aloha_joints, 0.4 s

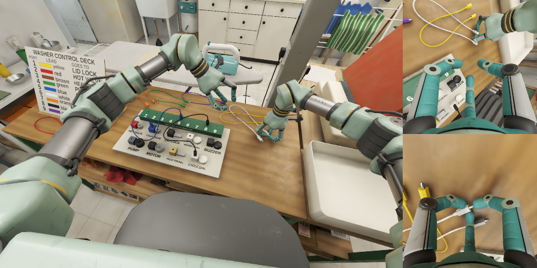R joints 75 31 -90 68 -127 93 34, 595 -239 820, 0 0 -100, -91 42 0, 15, tips 0 -16 133, 13 8 133, -14 8 133. L joints 76 18 -65 73 -110 89 -67, 592 -31 1004, 0 -63 -77, 0 -77 63, 34, tips 0 25 146, 21 -13 146, -22 -12 147. Torso joints 379. Base. Camera 103 9 1408, 62 7 -78, 12 -99 0
[1.328, 0.320, -1.143, 1.275, -1.917, 1.546, -1.174, 0.24, 0.000, 0.025, 0.146, 0.021, -0.013, 0.146, -0.022, -0.012, 0.147, 1.313, 0.549, -1.568, 1.191, -2.220, 1.630, 0.599, 0.11, 0.000, -0.016, 0.133, 0.013, 0.008, 0.133, -0.014, 0.008, 0.133, 0.379, 0.000, 0.000, 0.000]

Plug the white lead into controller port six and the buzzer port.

[1.276, 0.325, -1.081, 1.278, -1.868, 1.491, -1.195, 0.24, 0.000, 0.025, 0.146, 0.021, -0.013, 0.146, -0.021, -0.012, 0.146, 1.323, 0.551, -1.570, 1.195, -2.217, 1.639, 0.593, 0.00, 0.000, -0.012, 0.129, 0.007, 0.004, 0.128, -0.006, 0.004, 0.128, 0.379, 0.000, 0.000, 0.000]
